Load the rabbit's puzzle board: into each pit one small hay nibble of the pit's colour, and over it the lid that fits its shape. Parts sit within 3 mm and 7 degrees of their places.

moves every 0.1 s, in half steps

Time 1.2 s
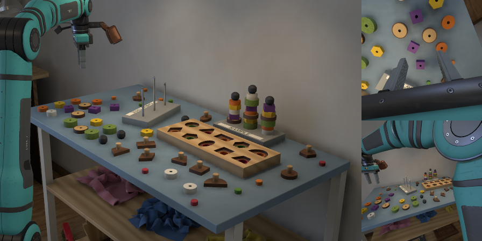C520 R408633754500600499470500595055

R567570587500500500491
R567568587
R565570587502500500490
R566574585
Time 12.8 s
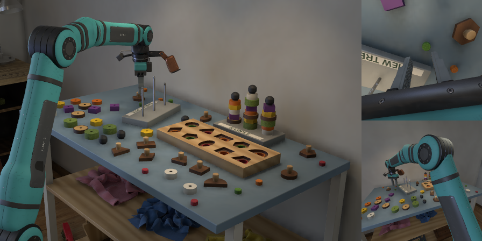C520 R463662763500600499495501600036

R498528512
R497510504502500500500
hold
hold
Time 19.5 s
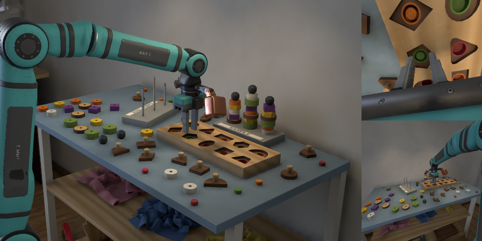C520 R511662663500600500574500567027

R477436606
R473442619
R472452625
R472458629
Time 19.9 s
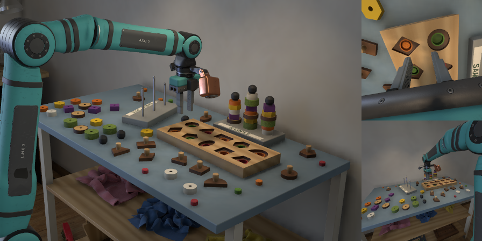C520 R507652682500600500574500567036

R469462631
R469466633
R469468633
R469470633
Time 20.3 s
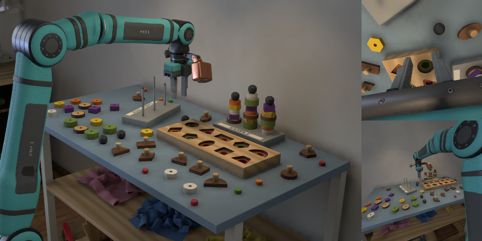C520 R501646706500600500574500567036

R469470631
R468472631
R465478632
R463482632
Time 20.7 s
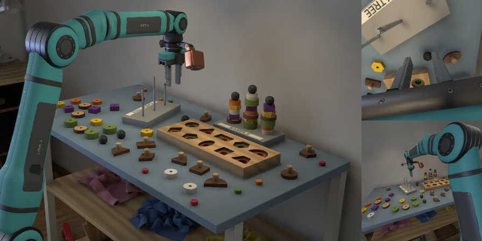C520 R496642729500600500574500567036

R461486632
R459492631
R457500631
R455508631
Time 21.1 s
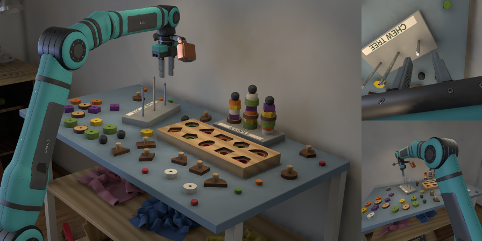C520 R489640752500600500574500567036

R454518628
R452526626
R452534624
R453538622
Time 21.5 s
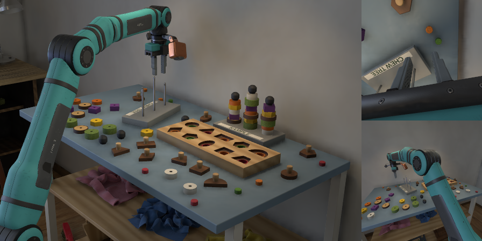C520 R481645775500600500574500567036

R451544620
R453548618
R453552618
R454554616
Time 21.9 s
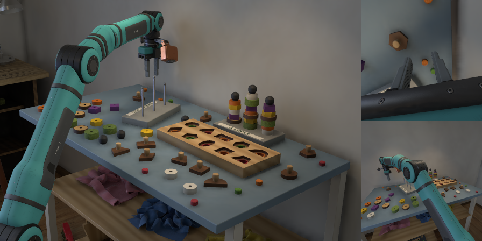C520 R472653796500600500574500567036

R457556609
R461554597
R471546572
R480536548
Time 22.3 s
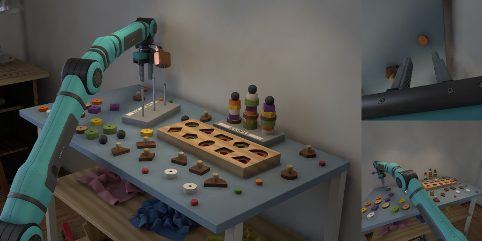C520 R465663814500600500574500567036

R488518522
hold
R498498500
hold
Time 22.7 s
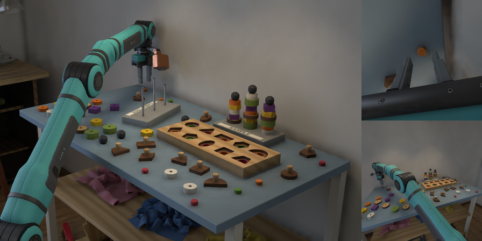C520 R464666817500600500574500567036

hold
hold
R499510496
R499524496
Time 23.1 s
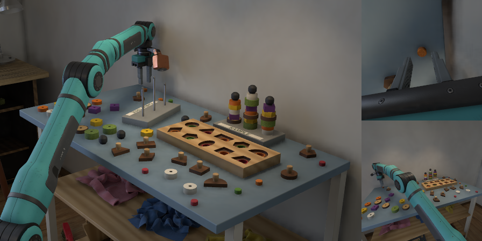C520 R464667817500600500574500567036

R500536498
R500536498
R498528498
R498518498
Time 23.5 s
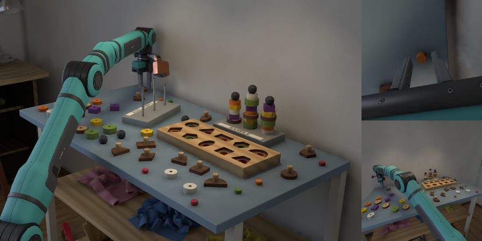C520 R464674817500600500574500567036

hold
hold
hold
R499498496500500500480
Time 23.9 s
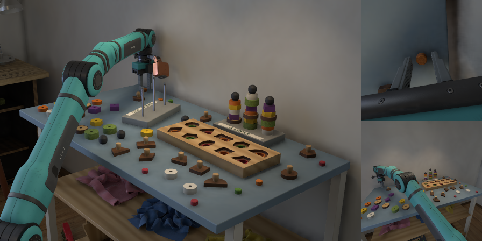C520 R464675817500600500574500567036

hold
R498496498
hold
R501486496
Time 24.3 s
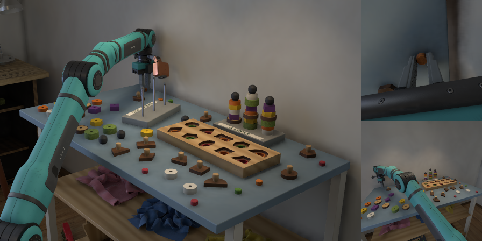C520 R464675817500600500574500567019

R501468492
R507440479
R516414460
R530402438
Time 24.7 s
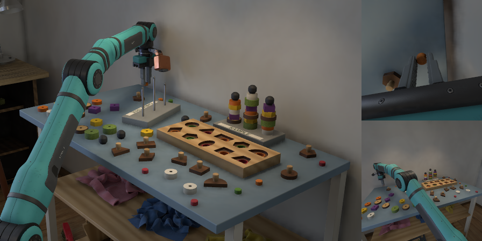C520 R466665813500600500574500567019

R539404417
R545416404
R549424394
R550434388
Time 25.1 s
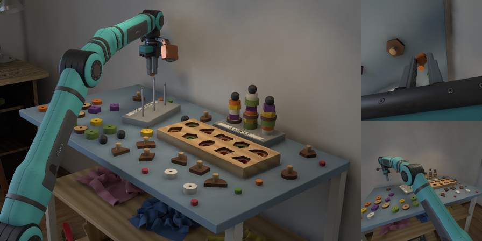C520 R475651797500600500574500567019

R552440385
R553446383
R553452381
R551456378
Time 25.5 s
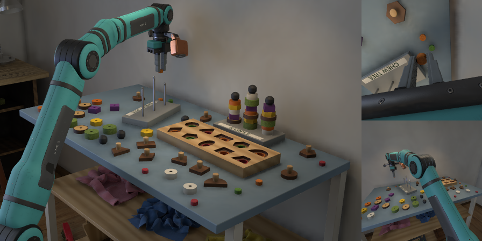C520 R484642777499600500574500567019

R552460376
R550466374
R548472374
R546478372
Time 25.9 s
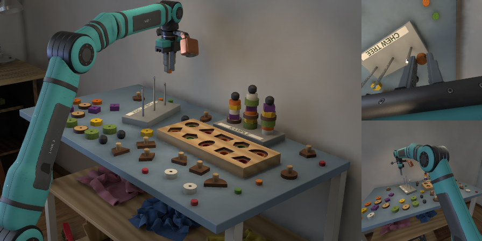C520 R493637755499600500574500567019

R545482369
R543488367
R541494367
R539502366
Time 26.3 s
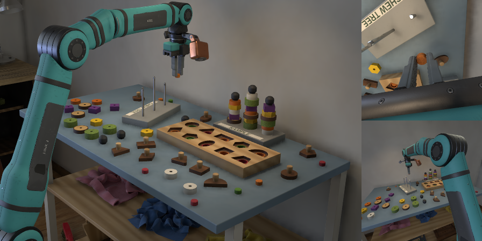C520 R501635733499600501574500567019

R539506368
R539510368
R539514368
R539518368
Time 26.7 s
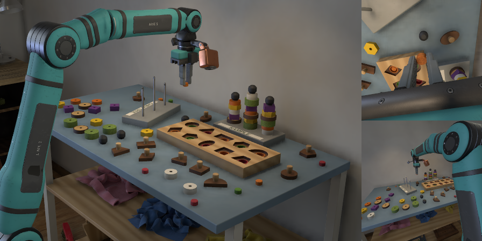C520 R509638710499600501574500567019

R539520368
R538522370
R540524371
R540526371
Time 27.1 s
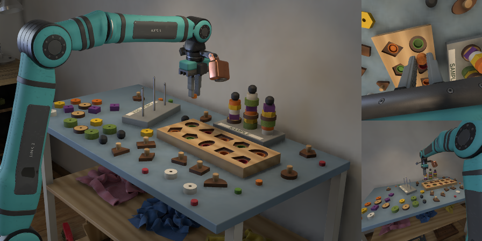C520 R516642688499600501574500567019

R540526371
R540528371
R540528371
R542532371
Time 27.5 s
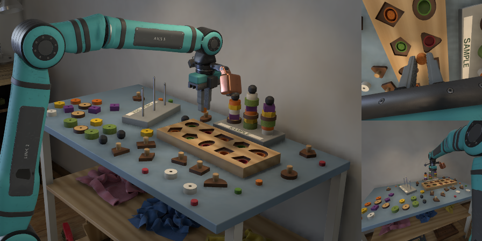C520 R524648666499600501574500567019

R542534373
R542536375
R542540375
R541542381
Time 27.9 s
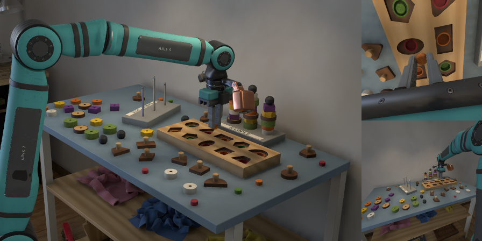C520 R532655644499600501574500567019

R537544390
R530542412
R520540438
R511528465
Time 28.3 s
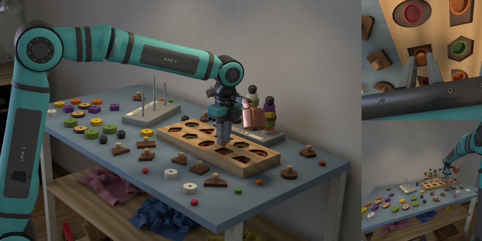C520 R537663630499600501574500567019

R504514484
hold
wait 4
R498498502
hold
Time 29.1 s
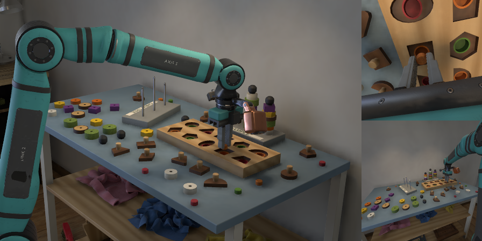C520 R537664629500600500574500567019

hold
hold
R498504500
R498512502
R498518502500498500500
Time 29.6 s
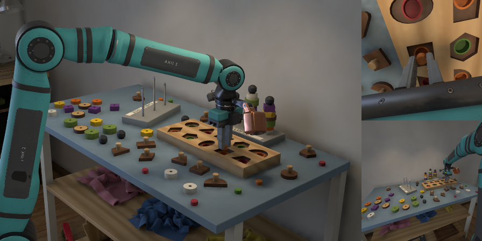C520 R537665629500600500574500567019

R500520500
R500518500
R498516500
R498510500
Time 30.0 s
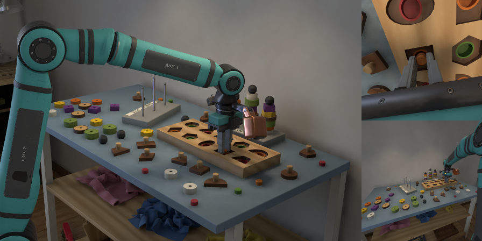C520 R537669629500600500573500568019

R498504500500500498505
hold
hold
R498498500
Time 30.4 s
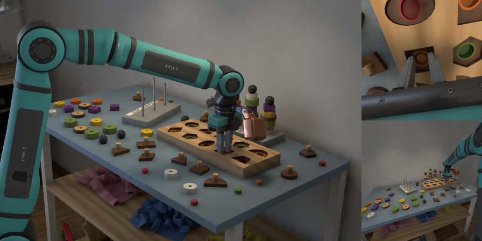C520 R537669629500600500573500568024

R498496498
R497480495
R495462491
R488446472
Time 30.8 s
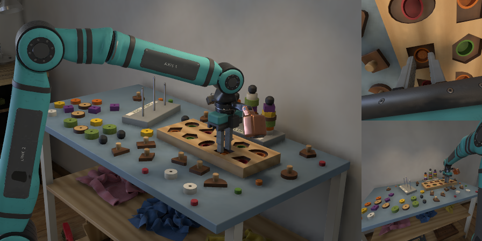C520 R537666628500600500573500568024

R479444450500500500512
R468454418
R460468395
R454482381
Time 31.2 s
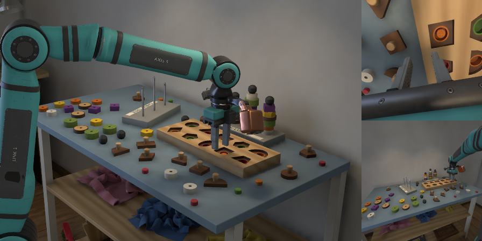C520 R532659614500600501573499568036

R452494377
R451502375
R451506375
R451508375
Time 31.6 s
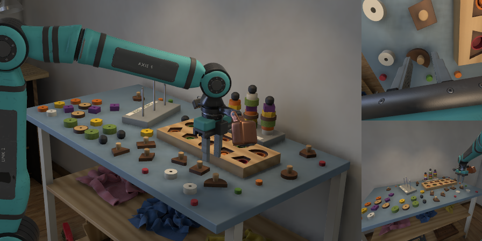C520 R524659592500600501573499568036

R451508375
R451512375
R450514377
R457516388
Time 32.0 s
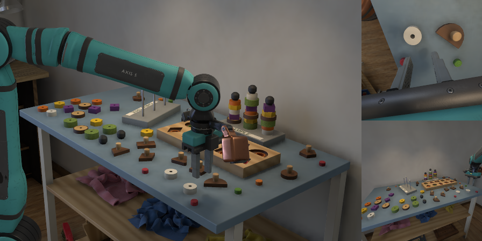C520 R516662571500600501573499568036

R462518405
R474520433
R484522461
R493516483
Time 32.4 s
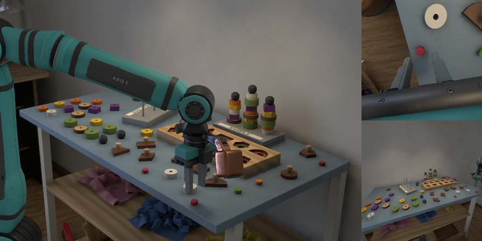C520 R512665560500600501573499568036

R497508493
hold
hold
hold
R498512502
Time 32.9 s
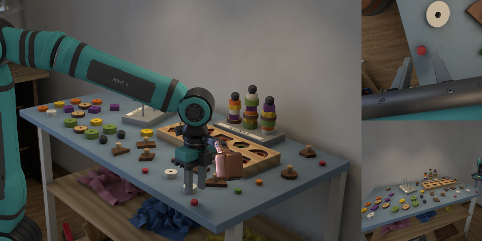C520 R512666559500600500573500568036

R496526501498502502500
R495536503
R496536501
R498528502
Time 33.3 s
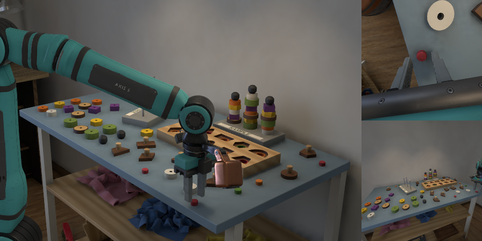C520 R512673559499600499574501567036

R498520500
R498510502
hold
hold
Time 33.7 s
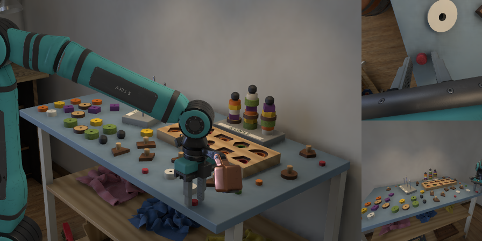C520 R512675559499600500574501567036

R498498500500500498480
hold
hold
R498496502500500500500
R498494502
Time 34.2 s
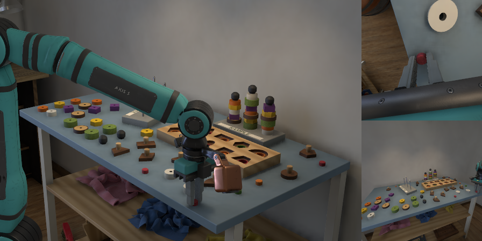C520 R512675559500600500574500567019

R500480502
R503462507
R511438518
R523422534
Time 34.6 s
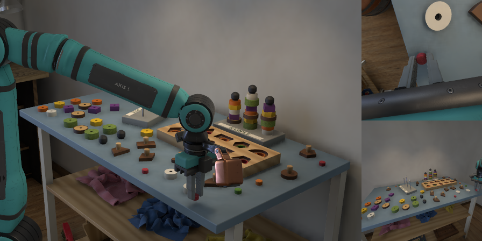C520 R513670560500600500574500567019

R540422555
R555432575
R565452591
R570468598
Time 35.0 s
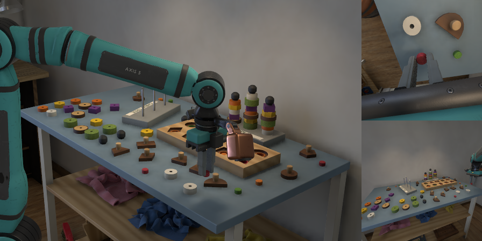C520 R521658572500600499574501567019

R571482602
R571490602
R571498604
R571504604
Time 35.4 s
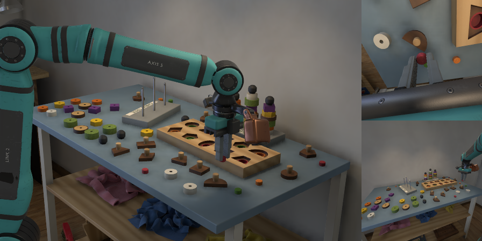C520 R534656590500600499574501567019

R571510604
R569514602
R561522590
R549528574
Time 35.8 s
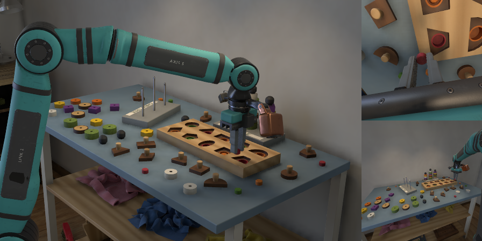C520 R546658607499600499574501567019

R531530549
R516530527
R505520509
hold
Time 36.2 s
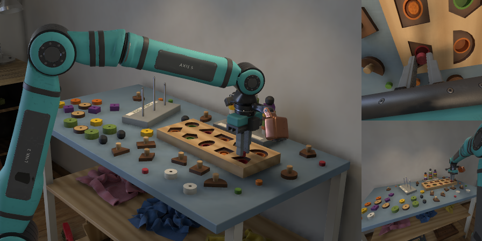C520 R550664614500600499574501567019

hold
hold
R498504502
R500512502502500500500
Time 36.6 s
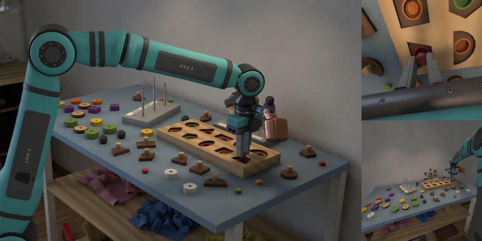C520 R550665614500600500574500567019

R500516500
R498514500
R498508500
R498504500500500498508
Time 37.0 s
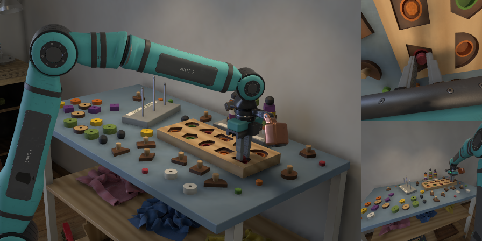C520 R550667614499600500574500567019

hold
R498498500
hold
R498494500
R498482498
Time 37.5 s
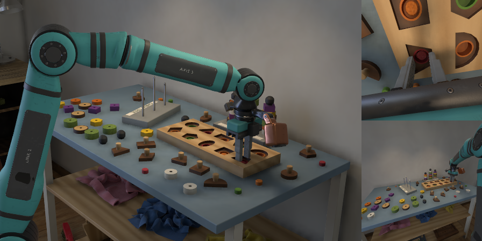C520 R550667614500600501574500567027

R497466491
R492460470
R488462448500500500509
R481474416
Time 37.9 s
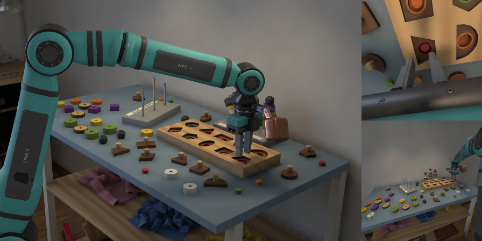C520 R550662610500600501574499567035

R476484395
R472494380
R472500378
R475512387
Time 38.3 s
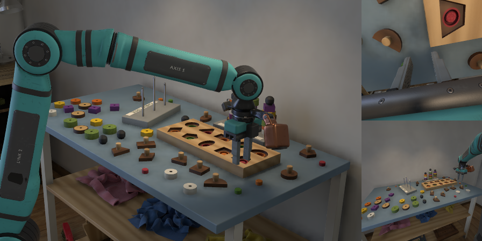C520 R546660590500600501574499567036

R479522402
R484526431
R490528460
R495520483
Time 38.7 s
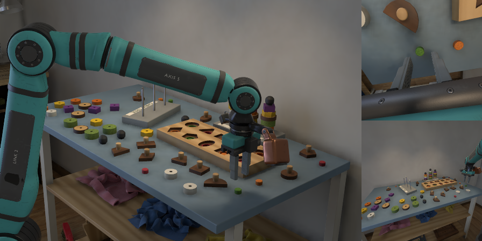C520 R543665577500600501574499567036

hold
hold
hold
hold
R498510502
